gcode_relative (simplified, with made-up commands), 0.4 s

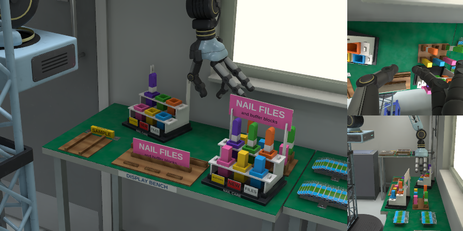R 678 -221 977, 4 -14 -99, 1 -99 14, 34, tips 0 -30 176, 30 123 158, 0 28 178, -30 122 159. Camera -756 -957 1605, 78 48 -41, 53 -85 2

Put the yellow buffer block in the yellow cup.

G91 G1 X-20.7 Y-88.9 Z-27.2 A-1.6 B7.3 C3.9 S33.7
